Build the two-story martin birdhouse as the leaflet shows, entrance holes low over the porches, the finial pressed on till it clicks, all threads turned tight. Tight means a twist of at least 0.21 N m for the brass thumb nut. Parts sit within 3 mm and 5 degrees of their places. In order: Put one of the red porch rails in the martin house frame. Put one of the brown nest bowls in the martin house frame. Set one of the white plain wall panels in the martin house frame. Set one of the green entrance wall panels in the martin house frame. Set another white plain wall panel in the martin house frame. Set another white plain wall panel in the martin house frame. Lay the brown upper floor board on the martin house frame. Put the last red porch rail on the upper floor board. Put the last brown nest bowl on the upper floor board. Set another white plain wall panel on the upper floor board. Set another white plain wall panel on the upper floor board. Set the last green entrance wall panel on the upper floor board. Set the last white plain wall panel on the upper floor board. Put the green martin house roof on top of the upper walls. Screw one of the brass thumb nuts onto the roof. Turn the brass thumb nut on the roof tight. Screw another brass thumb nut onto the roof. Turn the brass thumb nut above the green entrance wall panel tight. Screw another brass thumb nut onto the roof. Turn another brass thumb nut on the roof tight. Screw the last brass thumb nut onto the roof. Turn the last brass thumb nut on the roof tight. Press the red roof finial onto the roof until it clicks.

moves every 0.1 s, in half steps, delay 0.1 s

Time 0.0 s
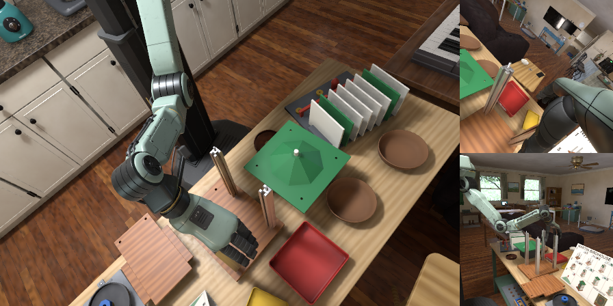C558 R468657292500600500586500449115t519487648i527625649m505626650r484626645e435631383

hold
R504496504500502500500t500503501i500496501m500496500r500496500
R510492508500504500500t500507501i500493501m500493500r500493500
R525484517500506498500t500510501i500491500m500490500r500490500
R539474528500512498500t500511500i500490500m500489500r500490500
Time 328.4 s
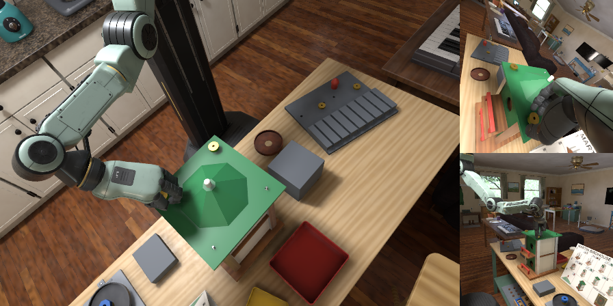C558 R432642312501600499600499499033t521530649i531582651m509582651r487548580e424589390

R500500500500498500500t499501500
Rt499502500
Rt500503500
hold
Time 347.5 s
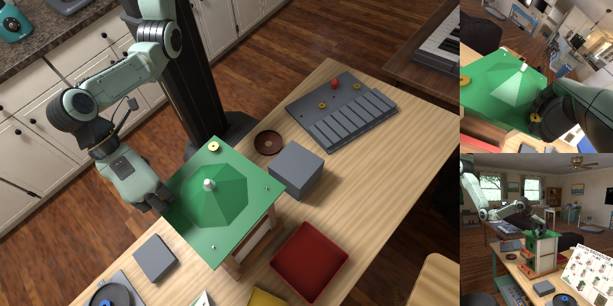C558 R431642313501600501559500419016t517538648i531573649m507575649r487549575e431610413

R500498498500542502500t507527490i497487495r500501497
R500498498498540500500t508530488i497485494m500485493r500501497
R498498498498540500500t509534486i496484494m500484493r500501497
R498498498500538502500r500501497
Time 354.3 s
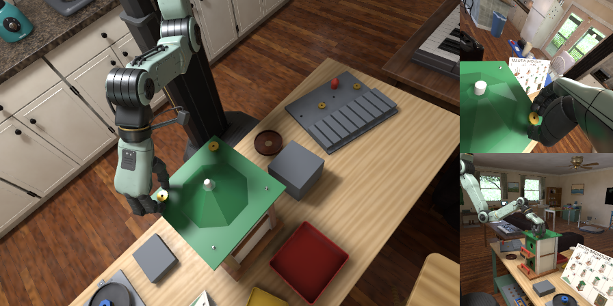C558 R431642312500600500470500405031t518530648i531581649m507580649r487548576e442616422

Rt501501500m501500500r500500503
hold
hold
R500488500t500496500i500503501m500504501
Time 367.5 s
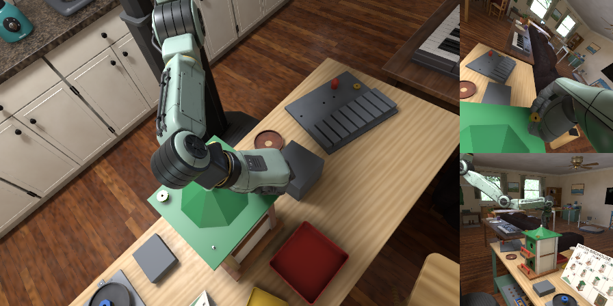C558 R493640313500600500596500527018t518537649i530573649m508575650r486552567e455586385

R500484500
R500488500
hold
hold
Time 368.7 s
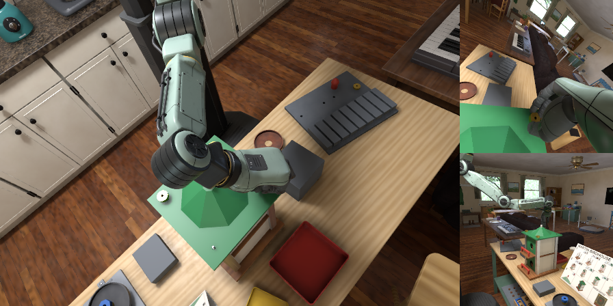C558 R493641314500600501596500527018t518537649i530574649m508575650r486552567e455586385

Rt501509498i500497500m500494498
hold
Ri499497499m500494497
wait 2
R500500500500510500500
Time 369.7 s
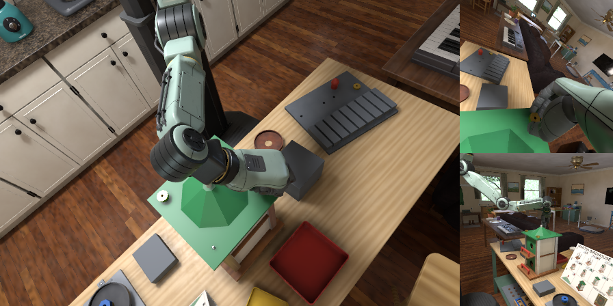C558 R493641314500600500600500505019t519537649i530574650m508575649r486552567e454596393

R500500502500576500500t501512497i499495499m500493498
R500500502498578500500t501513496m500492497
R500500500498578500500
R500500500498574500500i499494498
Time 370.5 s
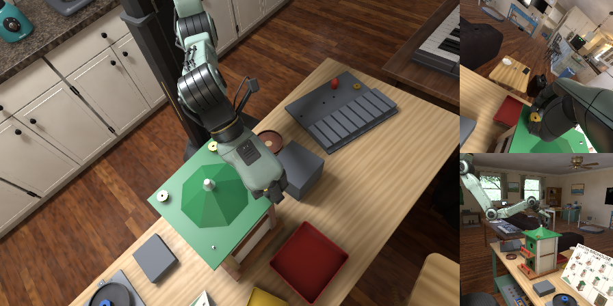C558 R494641314500600499553499415018t519537649i531574650m509575650r486552567e457613417

R498500500
hold
hold
Rt500506498i499497499m500496498
R498500500498500498500t500499500i500499500m500499500
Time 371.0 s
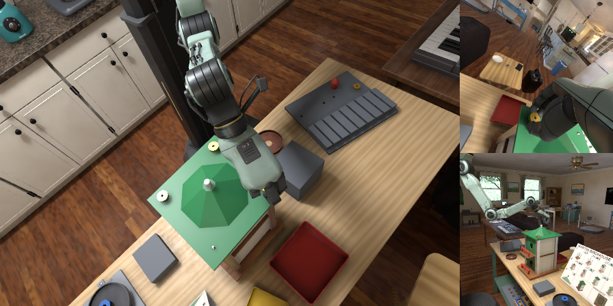C558 R494641314501600499548499412018t519537649i531574650m509575650r486552567e457613417

R496498500494500496500i500501500m500501500
R494498500490500494500
R490496500479500489500t500499500i500501500m500501500
R486494499471500485500i500501500m500502500
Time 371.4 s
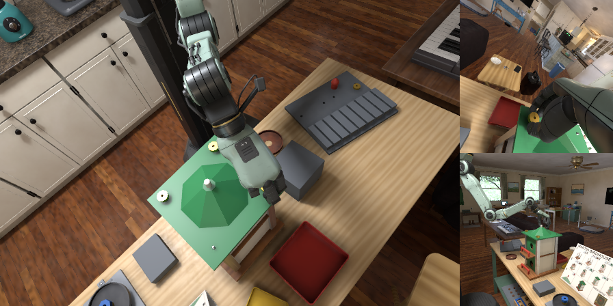C558 R493641313504600493548492413022t519535649i531576650m509576650r486552567e455616422

R488496501475500487500t500496500i500504500m500505500r500500501
R492500500484500491500t500492500i499508500m500507500r500498506
Rt500494500i500506500r501497508
Rt500497500r501497508
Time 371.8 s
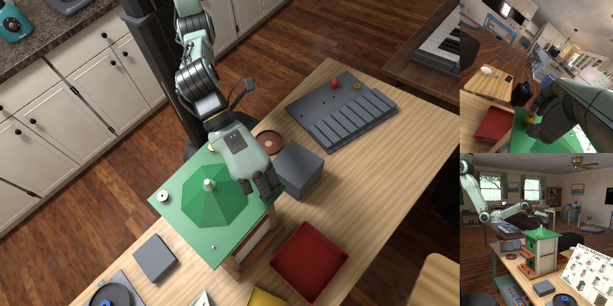C558 R491640313512597478546474415034t519529649i531582650m509582650r486550570e452619429

R502500500r500499506
Rr500500505
hold
hold
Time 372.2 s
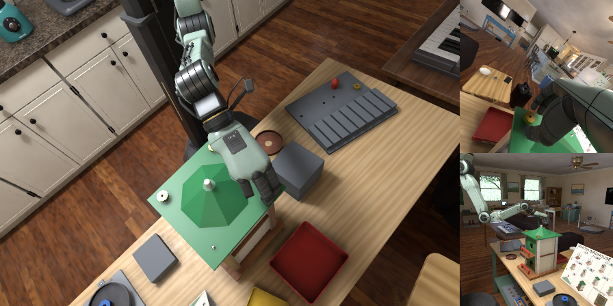C558 R491640312512597478547474415037t519528649i531583650m509584650r487548579e452619429

hold
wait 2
R506500498
R514500495
R518500497
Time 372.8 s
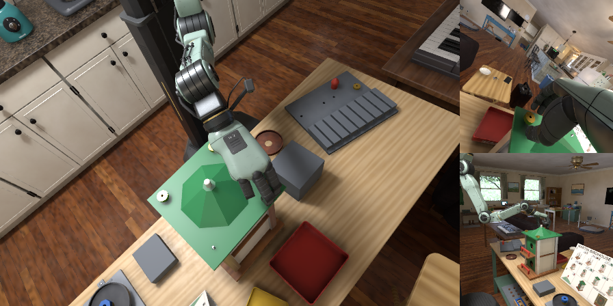C558 R492640312512597478547474415037t519528649i531583650m509584650r487549580e453619429

R518500499
R522500501t501501500
R528500497
R531502487t504505499
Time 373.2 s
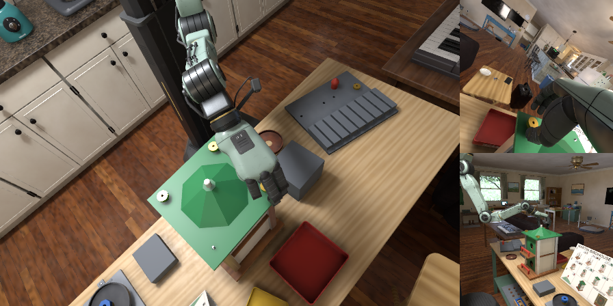C558 R496640312512597478547475415040t517524649i531583650m509584650r487549580e454619428

R531502477498500498500t504507499
R525502467t503511499
R510500462t500511499
R492496462t498508499
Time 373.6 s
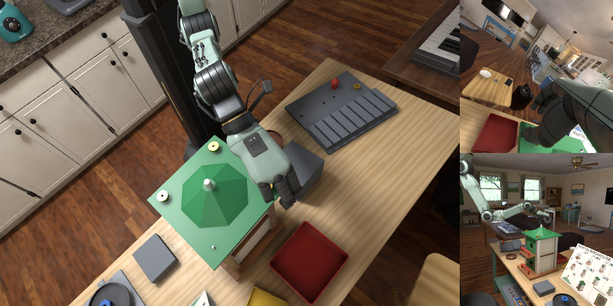C558 R502640309513597478547474415039t522526649i531583650m509584650r487549580e456617424

R481496473t498502499
R473498485t498498500
R472500497t499496501
R470504509t499495501
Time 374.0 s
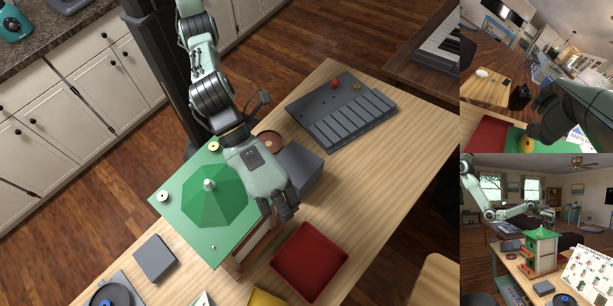C558 R499639302513596477547474415032t521533648i531583650m509584650r487549580e456615420

R473506521
R481506533t499493501
R492504538t501490501
R506502538t502490502
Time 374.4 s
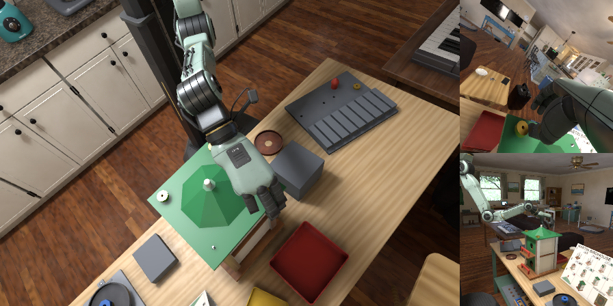C558 R492640306513596477546473416032t516533648i531583650m509584650r487549580e453618425

R519500531t504493501
R531502519t505497501
R534502504t505499500
R534504491t505502500
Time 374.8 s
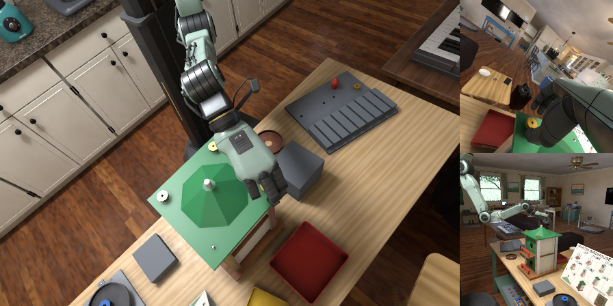C558 R496640312513596477547473416042t517522649i531583650m509584650r487549580e454619428

R531504479t506505500
R523504469t505508500
R512502461t502511499
R498500462t498510499
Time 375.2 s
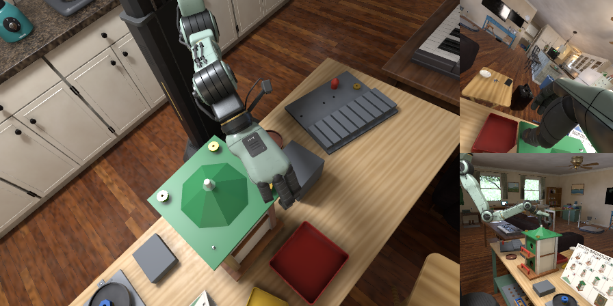C558 R502640308513597478547474415042t525522650i531583650m509584650r487549580e457616423

R483498469t496508499
R471498483t496504499
R468500497t496501499
R470502511t497498500
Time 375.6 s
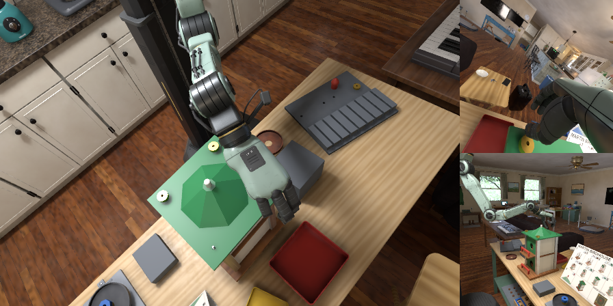C558 R498640302513597477546474415031t522534648i531583650m509584650r487549580e455615420

R477504521t497495501
R483504529t499493501
R492504536t500490502
R506502536t502490502
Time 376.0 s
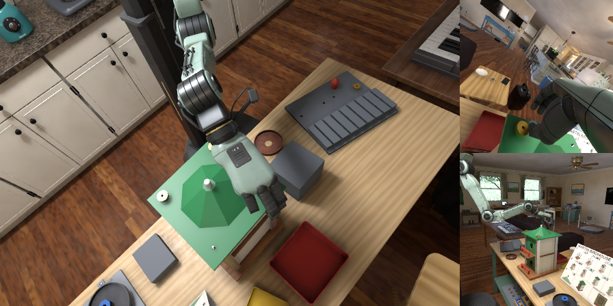C558 R493640305513596477546473416029t517536647i531583650m509584650r487549580e453617424

R519500531t504492502
R529500519t506496501
R536502504t507499500
R536504488t506501500
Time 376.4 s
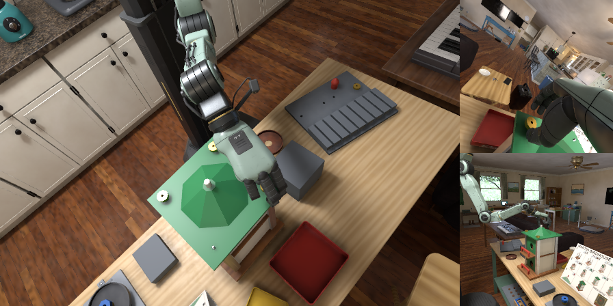C558 R496640312513596477547473416042t517523649i531583650m509584650r487549580e454619428

R531504479t506505500
R523504469t505508500
R512502461t501510499
R496500462t498510499
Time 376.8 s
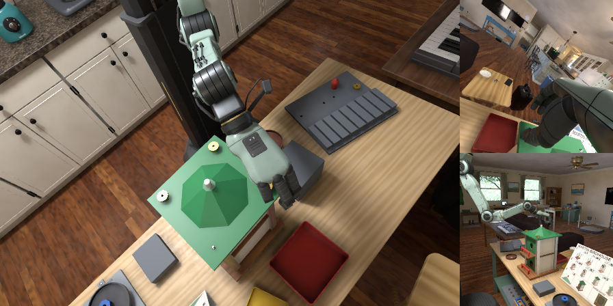C558 R502640308513597478547474415042t525523650i531583650m509584650r487549580e457616423

R483496469t496508499
R473498483t496504499
R470500497t496500500
R470502509t498497500
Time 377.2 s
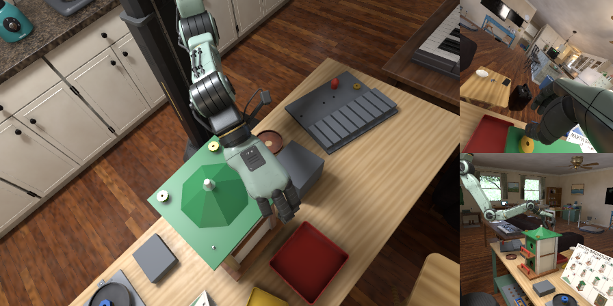C558 R498640302513597477547474415031t522534648i531583650m509584650r487549580e455615420

R475504521t498494501
R483504531t499493501
R492504536t500490502
R506504536t502489502
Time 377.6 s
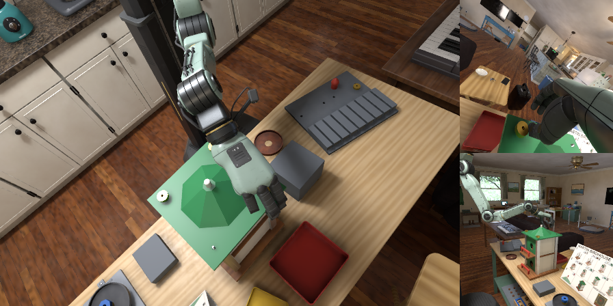C558 R493640306513596477546473416030t516534648i531583650m509584650r487549580e453618425

R519500531t505491501
R529500519
R534502504t507499500
R534502491t504501500
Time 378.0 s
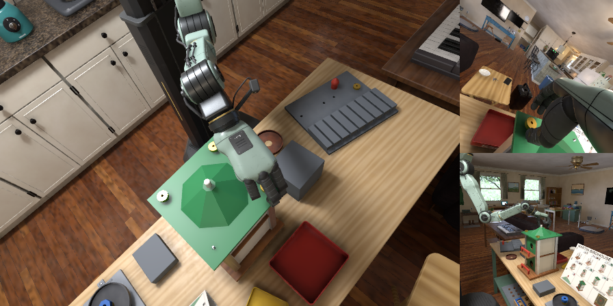C558 R495640312513596477547473416041t518523649i531583650m509584650r487549580e454619428

R529504479t505504500
R523502467t504507500
R512502461t501510500
R498500462t498510499
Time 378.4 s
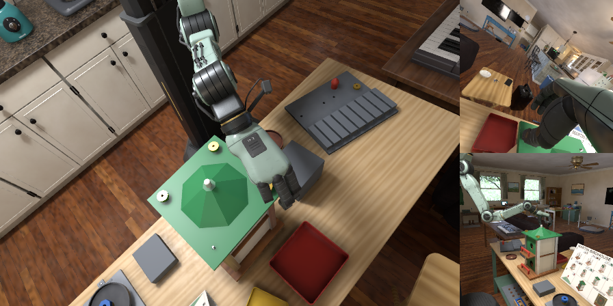C558 R502640308513597478547474415042t525522649i531583650m509584650r487549580e457616423

R483496471t496508499
R471496483t496504499
R468500497t496501500
R470502509t498498500
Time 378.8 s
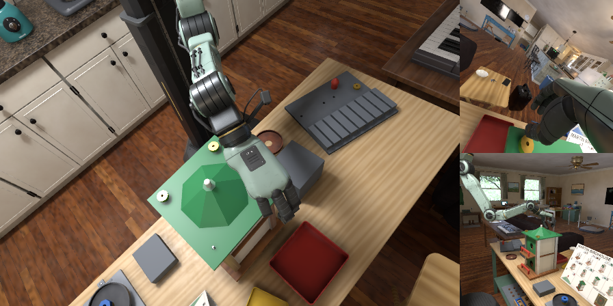C558 R498640302513597477547474415032t521532648i531583650m509584650r487549580e455615420

R475504521t498495501
R483504529t500494501
R492504536t501491502
R506504538t502491501
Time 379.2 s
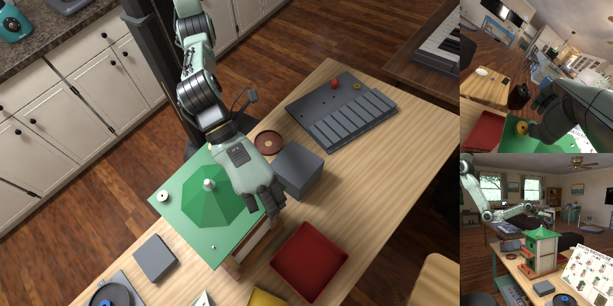C558 R492640306513596477546473416031t516534648i531583650m509584650r487549580e453618425

R515500533t504492501
R505500520t506496501
R488502509t505499500
R486502501t501502500
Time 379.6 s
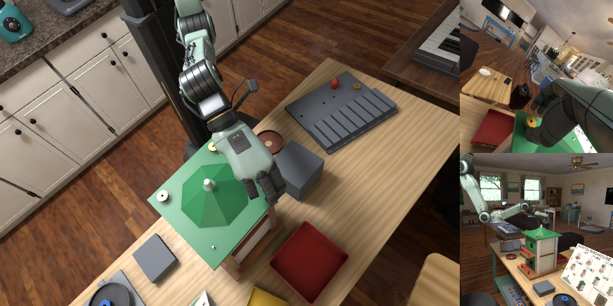C558 R493640312513596477547473416039t520525649i531583650m509584650r487549580e452619429

hold
Rt498501500
Rt499501500
Rt499501500
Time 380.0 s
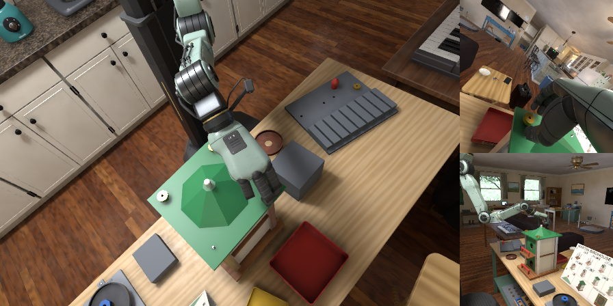C558 R491640312513596477546474415037t521527649i531583650m509584650r487549580e452619429

hold
Rt499501500
hold
hold
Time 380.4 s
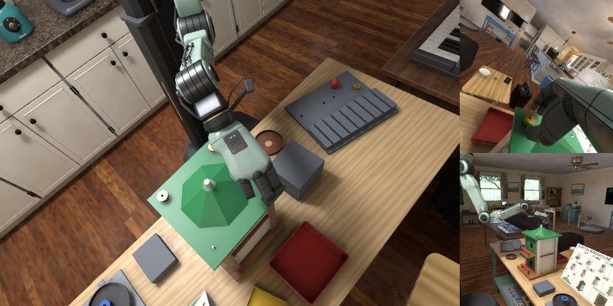C558 R492640312513596477547474415036t520528649i531583650m509584650r487549580e452619429

R498500500
hold
hold
hold
hold
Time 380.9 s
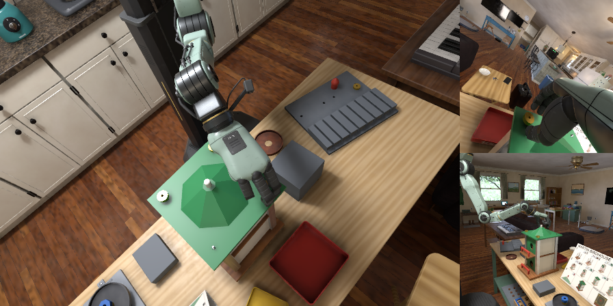C558 R491640312513596477546474415036t519529649i531583650m509584650r487549580e452619429

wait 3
R508500498
R514498495502500502500
R518500497
R518500501500500500500
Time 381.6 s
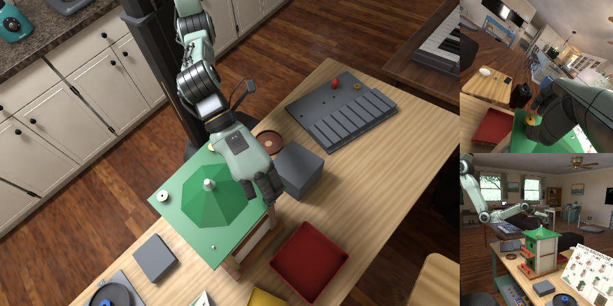C558 R493640312512597478547475415037t519528649i531583650m509584650r487549580e453619428

R524500501
R530500497t503503500
R534500489t504505499
R531502477t505508499
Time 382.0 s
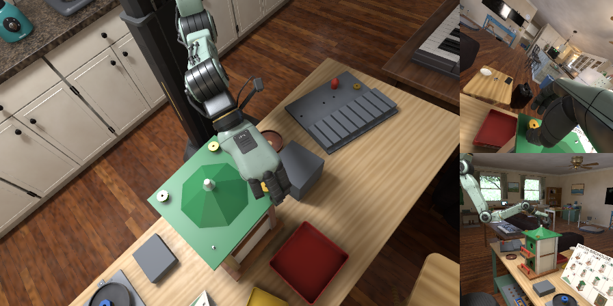C558 R498640312512597478547475415043t517522649i531583650m509584650r487549580e455618427

R522502465t503511498
R508498462
R492494464t498507499
R481494475t498499501
